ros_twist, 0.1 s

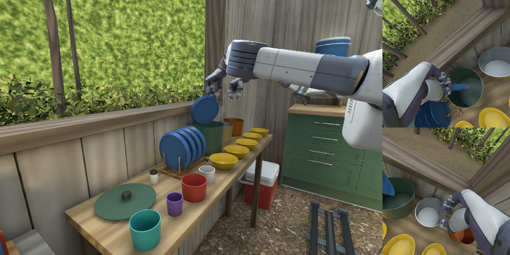R 638 -280 285, 0 26 -97, 100 0 0, 20, tips 15 29 125, 24 65 126, 6 64 125, -10 40 67, -21 39 60. L 650 -40 297, 0 0 -100, -100 8 0, 0, tips 14 -41 124, 24 -52 126, 8 -53 126, -10 -43 56, -22 -42 51. Base. Camera 226 785 362, 55 -80 -24, -82 -57 0

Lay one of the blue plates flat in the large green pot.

right_twist: {linear: {x: 0.000, y: 0.000, z: 0.000}, angular: {x: 0.00, y: 0.00, z: 0.00}}
right_gripper: {position: 0.020}
right_thumb: {thumb_x: 0.000, thumb_y: 0.000, thumb_z: 0.000}
right_index: {index_x: 0.000, index_y: 0.000, index_z: 0.000}
right_middle: {middle_x: 0.000, middle_y: 0.000, middle_z: 0.000}
right_ring: {ring_x: 0.000, ring_y: 0.000, ring_z: 0.000}
right_little: {little_x: 0.000, little_y: 0.000, little_z: 0.000}
left_twist: {linear: {x: 0.018, y: -0.013, z: -0.029}, angular: {x: -0.28, y: 0.04, z: -0.01}}
left_gripper: {position: 0.001}
left_thumb: {thumb_x: 0.000, thumb_y: 0.000, thumb_z: 0.000}
left_index: {index_x: 0.000, index_y: 0.000, index_z: 0.000}
left_middle: {middle_x: 0.000, middle_y: 0.000, middle_z: 0.000}
left_ring: {ring_x: 0.000, ring_y: 0.000, ring_z: 0.000}
left_little: {little_x: 0.000, little_y: 0.000, little_z: 0.000}
cmd_vel: {linear: {x: 0.000, y: 0.000}, angular: {z: 0.00}}
